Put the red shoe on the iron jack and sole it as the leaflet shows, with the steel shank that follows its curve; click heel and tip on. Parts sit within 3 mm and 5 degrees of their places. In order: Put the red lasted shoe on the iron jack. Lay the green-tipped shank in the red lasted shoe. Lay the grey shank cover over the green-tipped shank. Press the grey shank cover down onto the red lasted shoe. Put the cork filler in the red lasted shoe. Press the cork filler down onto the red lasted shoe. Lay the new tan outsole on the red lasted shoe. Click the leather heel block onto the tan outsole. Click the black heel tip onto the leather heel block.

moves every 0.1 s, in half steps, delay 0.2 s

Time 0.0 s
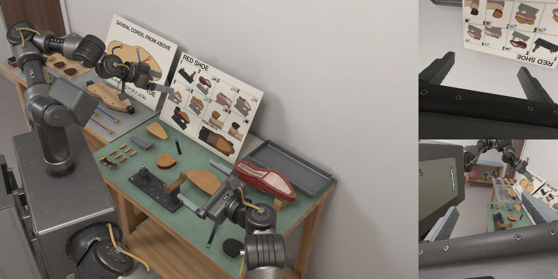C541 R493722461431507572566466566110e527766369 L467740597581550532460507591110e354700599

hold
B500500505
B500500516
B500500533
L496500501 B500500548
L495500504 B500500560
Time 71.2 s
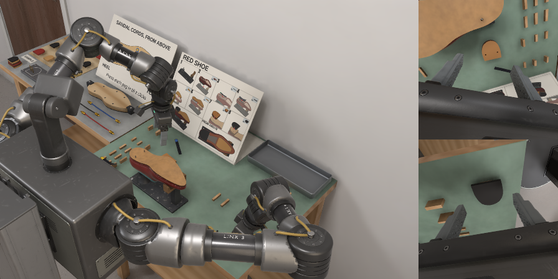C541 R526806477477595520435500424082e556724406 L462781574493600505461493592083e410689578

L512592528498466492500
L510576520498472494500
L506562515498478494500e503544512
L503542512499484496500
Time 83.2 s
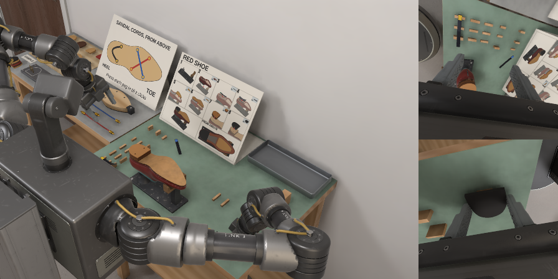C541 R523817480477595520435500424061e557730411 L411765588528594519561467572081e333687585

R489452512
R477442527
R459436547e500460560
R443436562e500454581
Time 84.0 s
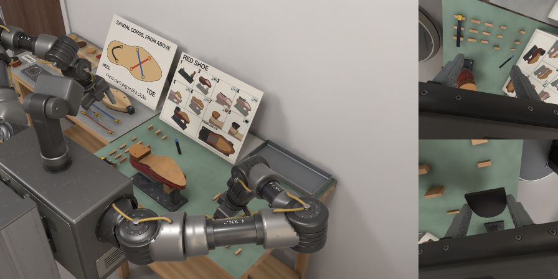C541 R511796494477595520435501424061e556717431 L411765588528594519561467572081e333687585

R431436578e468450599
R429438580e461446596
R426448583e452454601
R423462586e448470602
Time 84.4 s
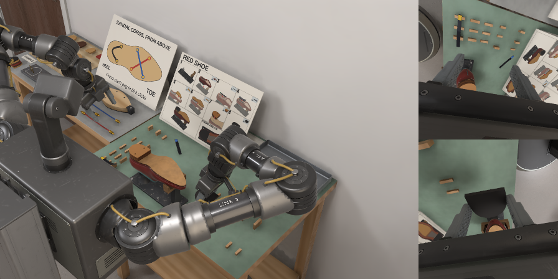C541 R497783509477595520435500424061e550707451 L411765588528594519561467572081e333687585

R419476589e440480604
R419488589e433486602
R419494589e430492597
R418496590e426496592
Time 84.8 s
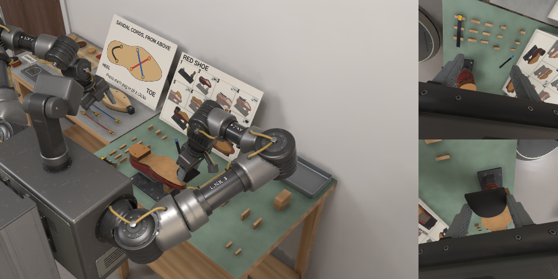C541 R482776527477595520435500424061e538702471 L411765588528594519561467572081e333687585

R418498592e421498587
R418500592e413500583
R421502589e411502575
R425504586e411504567
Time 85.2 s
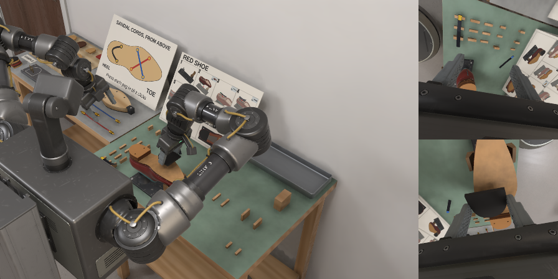C541 R466776545477595520435500424061e522701490 L411765588528594519561467572081e333687585

R433504577e418504555
R445506563
R459506547
R475504530
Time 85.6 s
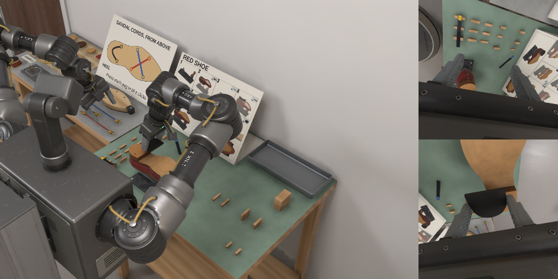C541 R451777561477595520435500424061e505702501 L411765588528594519561467572081e333687585

R488502516
hold
hold
hold
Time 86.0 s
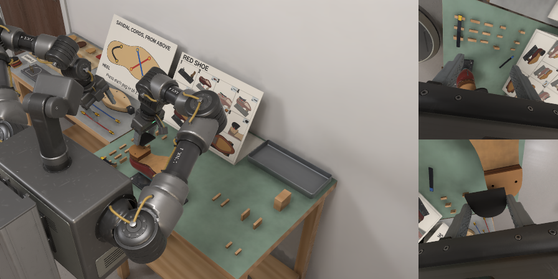C541 R446777567477595520435500424061e500702504 L411765588528594519561467572081e333687585

hold
hold
R495500491
R490502480501500502500
R484504467
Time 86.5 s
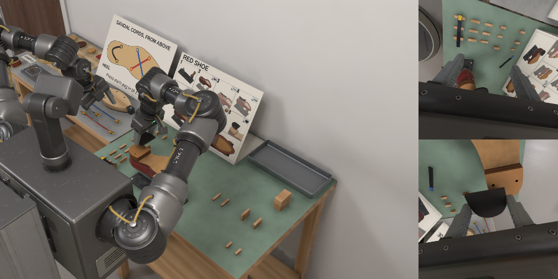C541 R446777566477595520435500424061e500702504 L411765588528594519561467572081e333687585

R481506462499498502500
R484510467
R490514480
R495516491498500501500
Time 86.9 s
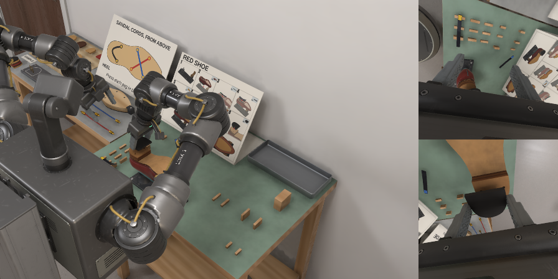C541 R443779560476595520436500423061e503704503 L411765588528594519561467572081e333687585

R497514497
R500514500
R500512500
R500514500
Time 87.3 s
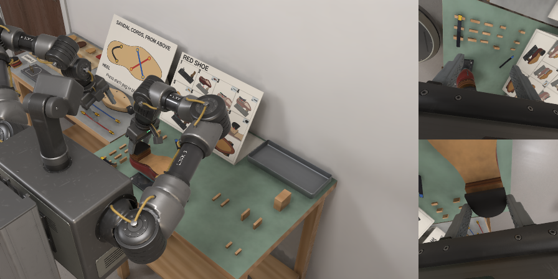C541 R442782559475595519436499423061e503706504 L411765588528594519561467572081e333687585

R498516501
R498520501
R498524501
hold
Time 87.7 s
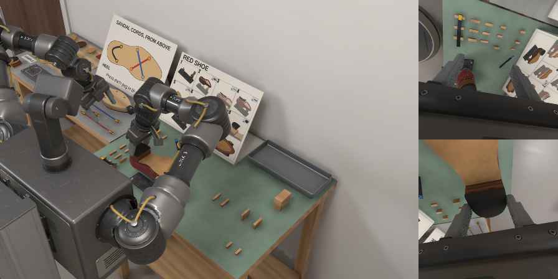C541 R442783559475595520436499423061e503707504 L411764588528594519561467572081e333687585

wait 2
R498512501
R498506501
R500502500
R500498500
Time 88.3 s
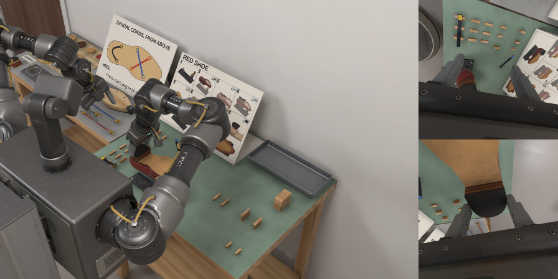C541 R442784559475595520436499423061e503708504 L411765588528594519561467572081e333687585

hold
hold
hold
R499498498500500500519
hold
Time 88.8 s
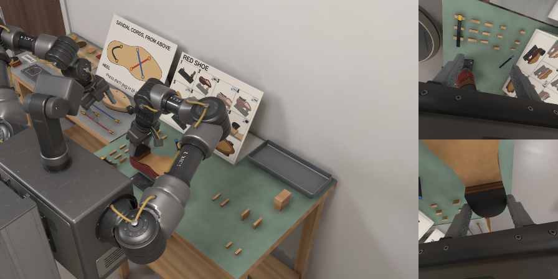C541 R442784559475595519436499423061e503708504 L411765588528594519561467572081e333687585

hold
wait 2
R500500500
hold
hold
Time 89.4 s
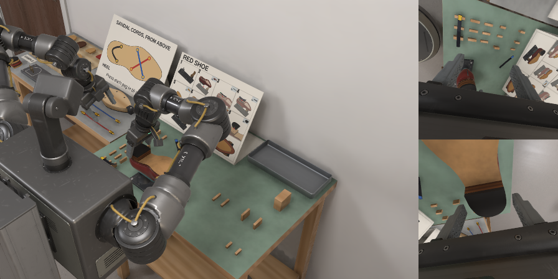C541 R442784559475595519436499423080e504707504 L411765588528594519561467572081e333687585

R503490497
R507476496e502476493
R510450493503502497500
R510432493506502492500
R506426498510506485500
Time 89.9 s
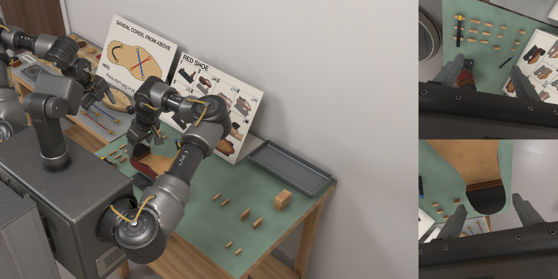C541 R443779558476595520435500424080e504703502 L411765588528594519561467572081e333687585

R502430506513508482500
R496442509515508479500
R496456509513506482500
R498472507509504487500
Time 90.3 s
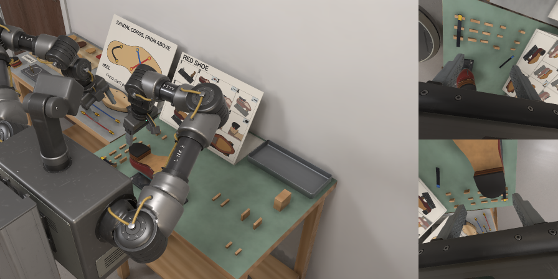C541 R444765559488595529433514427080e499691500 L411765588528594519561467572081e333687585

R499482504506504492500
hold
R500496500
hold
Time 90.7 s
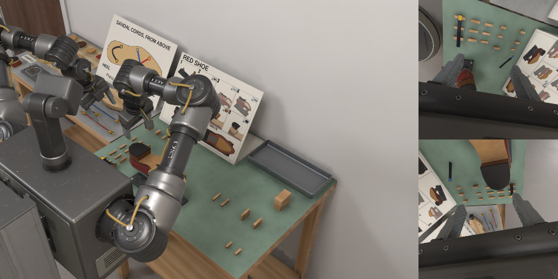C541 R443761560495594534432522430080e495687500 L411765588528594519561467572081e333687585

hold
hold
hold
hold
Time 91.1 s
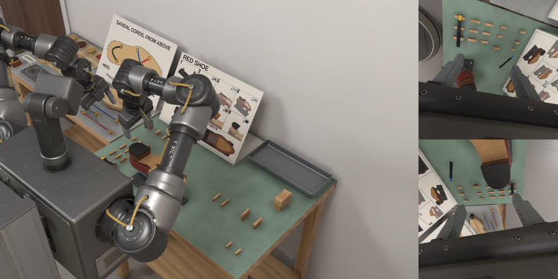C541 R444761560495594534432522430080e495687500 L411765588528594519561467572081e333687585

hold
hold
hold
hold
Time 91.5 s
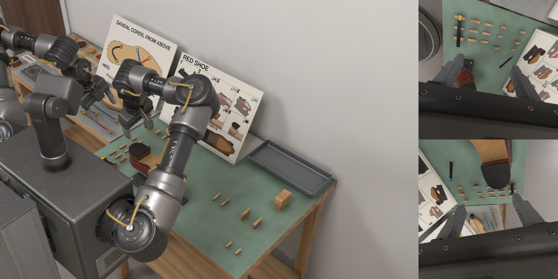C541 R444761560495594534432522430080e495687500 L411765588528594519561467572081e333687585

done
